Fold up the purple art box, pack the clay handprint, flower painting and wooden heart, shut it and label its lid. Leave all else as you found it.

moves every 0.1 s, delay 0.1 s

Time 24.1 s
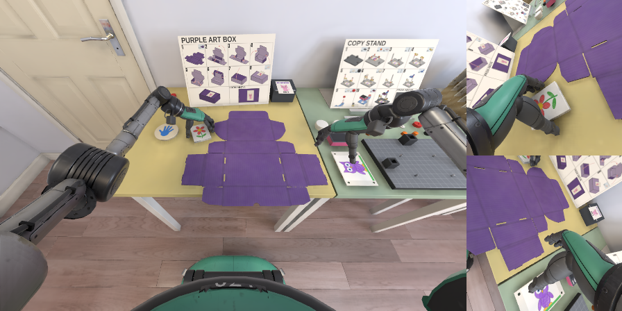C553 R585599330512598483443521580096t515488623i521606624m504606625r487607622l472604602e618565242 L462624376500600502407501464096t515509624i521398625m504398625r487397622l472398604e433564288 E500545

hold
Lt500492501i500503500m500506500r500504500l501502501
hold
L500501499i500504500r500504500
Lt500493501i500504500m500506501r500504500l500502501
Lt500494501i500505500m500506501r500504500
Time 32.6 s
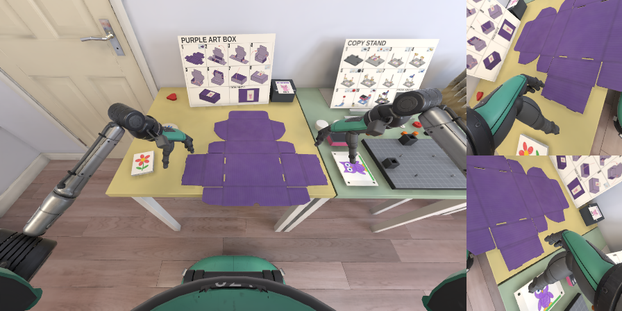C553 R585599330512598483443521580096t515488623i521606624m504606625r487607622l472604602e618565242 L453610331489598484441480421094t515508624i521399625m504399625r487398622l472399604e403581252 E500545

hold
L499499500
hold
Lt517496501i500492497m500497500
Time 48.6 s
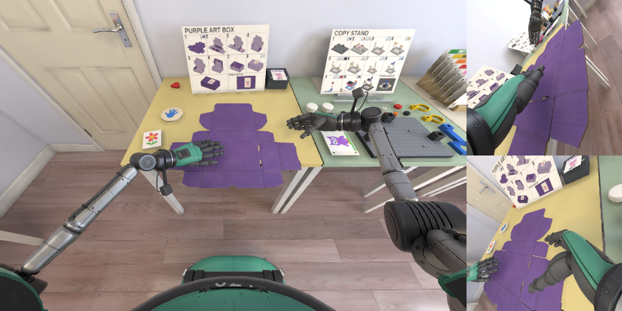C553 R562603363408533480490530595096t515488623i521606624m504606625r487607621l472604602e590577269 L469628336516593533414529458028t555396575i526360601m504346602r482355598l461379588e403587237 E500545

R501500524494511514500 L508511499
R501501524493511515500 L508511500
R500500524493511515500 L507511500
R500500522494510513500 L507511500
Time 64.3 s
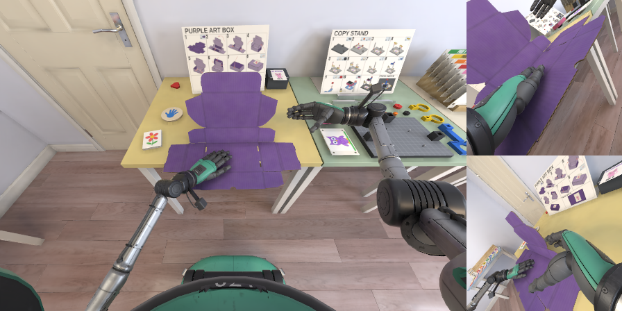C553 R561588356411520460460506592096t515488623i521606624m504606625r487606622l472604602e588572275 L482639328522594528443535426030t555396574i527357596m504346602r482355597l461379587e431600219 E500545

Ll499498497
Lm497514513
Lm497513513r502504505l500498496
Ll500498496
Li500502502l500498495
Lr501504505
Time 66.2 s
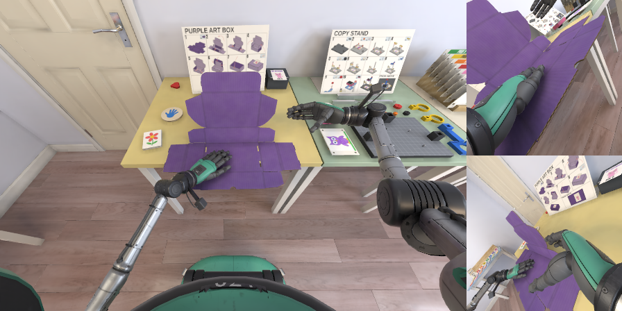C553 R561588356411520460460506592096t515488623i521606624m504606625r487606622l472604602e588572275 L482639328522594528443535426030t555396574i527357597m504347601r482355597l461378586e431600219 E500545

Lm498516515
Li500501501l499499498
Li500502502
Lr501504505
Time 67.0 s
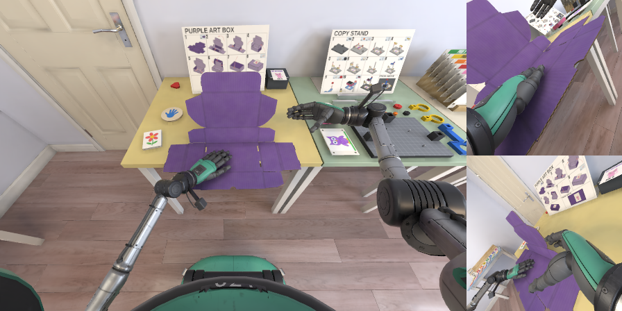C553 R561588356411520460460506592096t515488623i521606624m504606625r487606622l472604602e588572275 L482639328522594528443535426030t555396574i527356597m504346601r482355597l460377585e431600219 E500545

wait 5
Lr502504505
hold
hold
R498500495505496496500t500507501i500494501m500498500r501498500l500498501 L499502498r501504504
R495500489511492493500t500513501i500489501m500492500r501493500l500494503 L499492498m498517516r501503503
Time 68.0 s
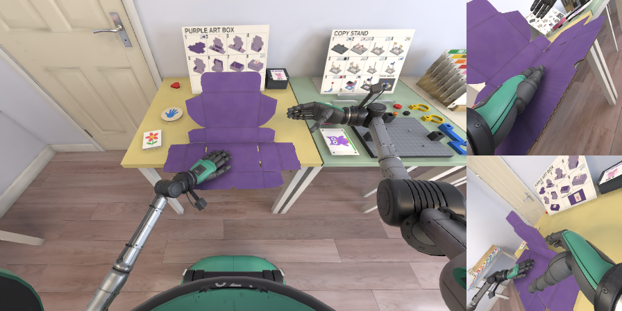C553 R561588356412522459459504591096t515489623i521604625m504606625r487606622l472604603e588572275 L482638328521594527443534426029t555396574i527357597m504347603r483356598l460376585e431600219 E500545

R494499485514489491500t500516501i500485501m500488500r500489500l500492504 L499484499r501503503
R494498484514489490500t500514500i500488500m500488500r500489500 L500481496496500502500i500499499m499513512r501500500
R494498483514489490500t500513500i500488500m499488500r500489500l500495502 L501486478497500502500m500507506r499498498
R494498483514489491500t500514500i500489500m499488500r500489500l500493503 L502493459497500502500m501501500r499497497
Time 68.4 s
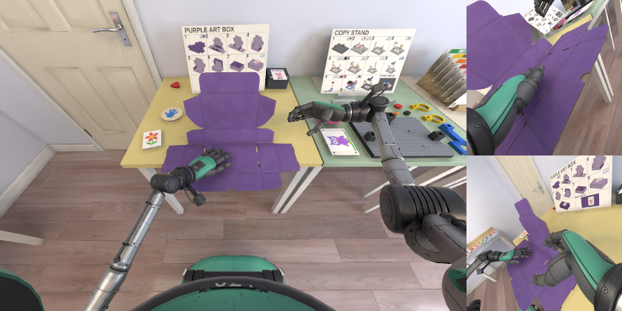C553 R559589348423543452445493583068t515507624i521588625m504592625r488593622l472596606e590574271 L482632324519595523442530424022t555396574i527357598m503362617r484358600l460376585e431600216 E500545

R494498483514489491500t500514500i500488500m500488500r500489500l500489503 L502497449497499502500i500499499m502488489e501491454
R493498484514490491500t500512500i500488500m500488500r500489500l501485502 L503498448497499502500m501486486e503487451
R489500488514490491500t500510500i500488500m500488500r500488500l501486501 L503499449498499502500m501488488e502483451
R485501493514489491500t500508500i500488500m500488500r500488500l500489500 L503499449498499502500m500494494
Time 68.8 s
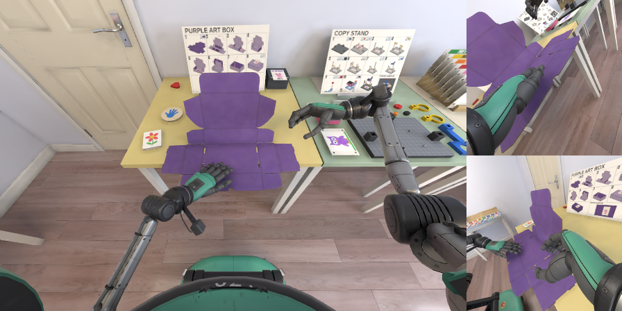C553 R556589343438563453431486571038t515522624i521573626m504577625r488579622l473580609e592576268 L484631302516597520442526422028t555396574i527356597m504349604r483355598l460376585e431594197 E500545

R480502497514489491500t500508500i500489500m500488500r500488500l500490500 L502499449497499502500
R477502500514489491500t500508500i500494500m500488500r500487500l500490500 L503501450497499502500
R475503501514489491500t500502500i500496500m500495500r500494500l500490500 L507513455
R476503501514490491500t500503500m500496500r500494500l500495500 L511526464
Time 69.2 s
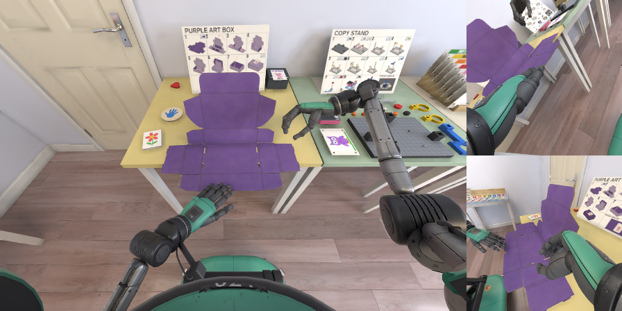C553 R547591342455579459419483556018t515530624i521563626m504563625r488565622l473568610e589576270 L485633281514597518443522421030t555396574i527356597m504346602r483355598l460376585e431583178 E500545

R476503501514490491500t501501499i500497499l500496500 L510533482
R476503501514490491500t501509498i500494498m500497499 L507532499
R476504501514490491500t500499500i500499500m500499500 L504520505
R476504500514490491500t500505499i500498499m500498499 L501507503
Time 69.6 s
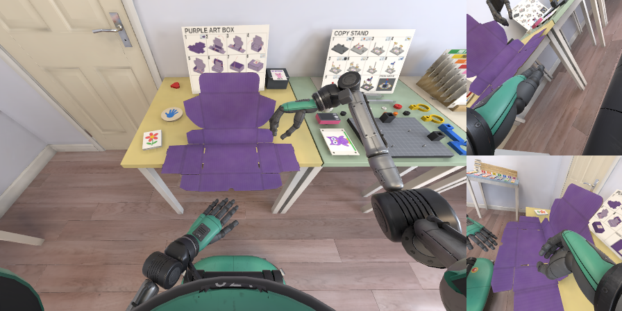C553 R538593343472591471409485539010t515535623i521558624m504561625r488562622l473564610e587576271 L489644277514598517443522421030t555396574i527356597m504346602r483355598l460376585e432583177 E500545

R476503500514489491500t500497501i500503501m500500501
R475504500514489491500t500499501
R474508501515490491500m500501500 L500500500
R472515501514490491500
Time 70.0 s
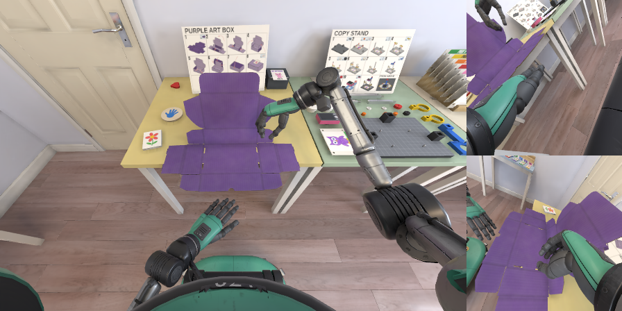C553 R528595344488599488403491522014t515533624i521561625m504561626r488562622l473564610e583577273 L489645277514598517443522421030t555396574i527356597m504346602r483355598l460376585e432583178 E500545

R468525503514489491500
R465533504514490492500
R470537504512492493500
R477537503509494495500
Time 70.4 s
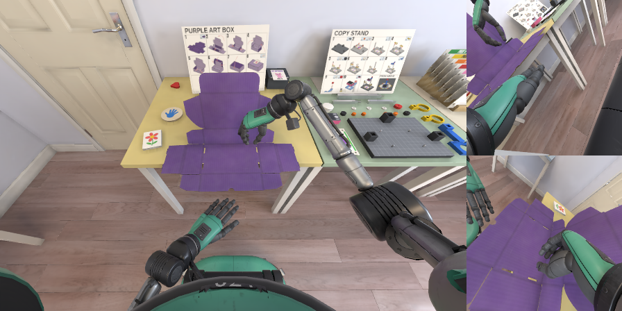C553 R517606346500600504400499508014t515532624i521561625m504562625r488562622l473564610e579578274 L489645277514598517443522421030t555396574i527356597m504346602r483355598l460376585e432583178 E500545

R488536502505496497500
R496533500
R500520500
hold
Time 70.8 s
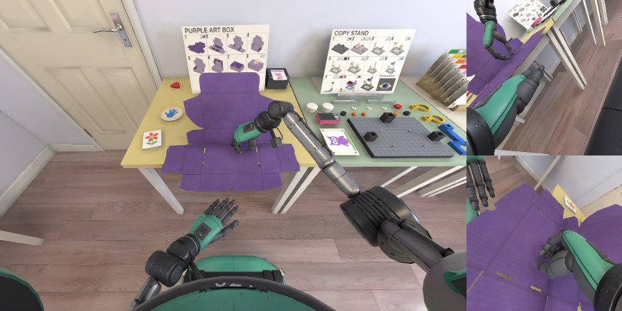C553 R512621346504599510400503503014t515532624i521561625m504562625r488562622l473564610e574581272 L489645277514598517443522421030t555396574i527356597m504346602r483355598l460376585e432583178 E500545

hold
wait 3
R501499499
hold
R500499499
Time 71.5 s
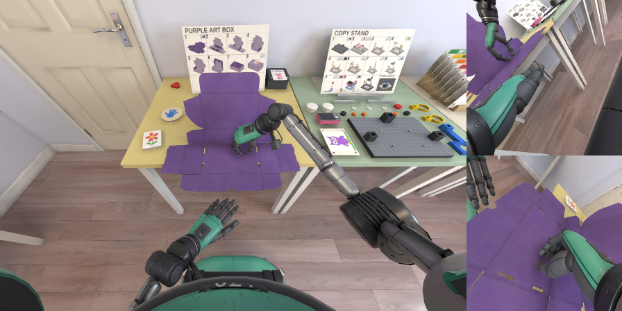C553 R512621346503599510400503504014t515532624i521561625m504562625r488562622l473564610e575582272 L489645277514598517443522421030t555396574i527356597m504346602r483355598l460376585e432583178 E500545

hold
hold
hold
R500504500
R500508500
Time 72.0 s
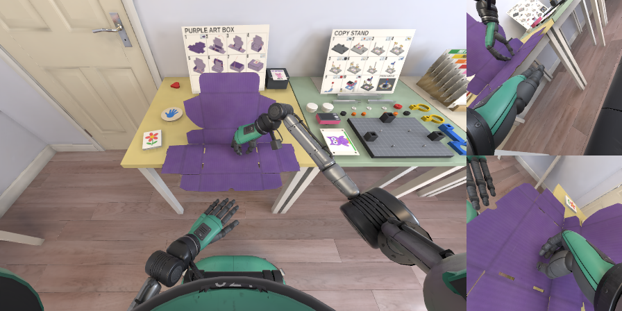C553 R512621346503599510400503504014t515532624i521561625m504562625r488562622l473564610e575582272 L489645277514598517443522421030t555396574i527356597m504346602r483355598l460376585e432583178 E500545

R500510500
R501511500
R502513500i500503501
R502514500
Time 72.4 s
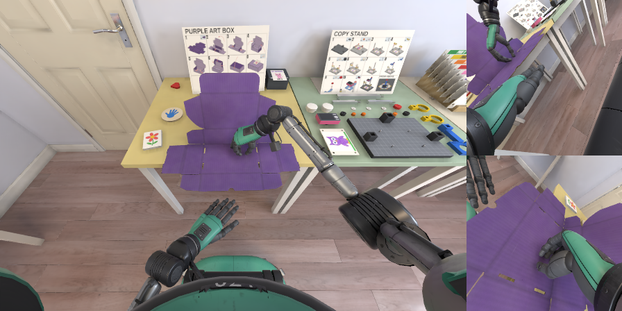C553 R512622347502599511400502504013t515532624i521558624m504562625r488562622l473564610e574582272 L489645278514598517443522421030t555396574i527356597m504346602r483355598l460376585e432583179 E500545

Ri500504502
Ri500505502
Ri500506502
Ri500507502
Ri500508502 L500500503500500500500
R503515500 L499499509503500499500
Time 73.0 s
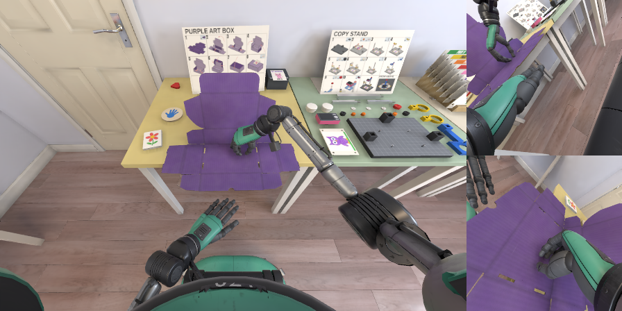C553 R512622347503599511400502503013t515532624i521558624m504562625r488562622l473564610e574582273 L489645278514597517443522421030t555396574i527356597m504346602r483355598l460376585e432583179 E500545

Ri500509503 L499497517505500498500e497506508
L502497526504500498500e502513516
R503514500t501501500i501510503 L505496530
L507486522e501512517
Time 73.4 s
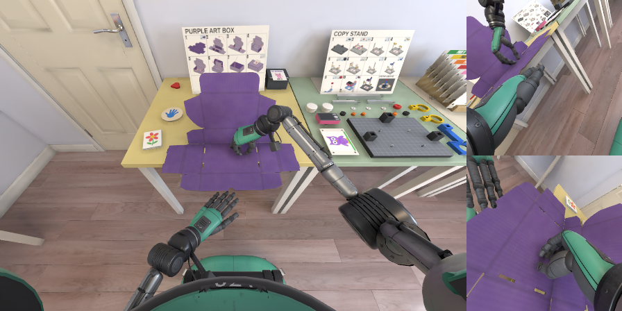C553 R512622347502599511400502503013t515532624i521558624m504562625r488562622l473564610e574582272 L489643287516596522443528423030t555396574i527356597m504346602r483355598l460376585e433588185 E500545

Ri501511503 L509475510r500499499e500505508
Ri500512503 L511469507l499500500e503503505
R502514500 L514469510r500499498l500501500e503507510
Ri500513503 L514471516r500499498l500499499e501511519
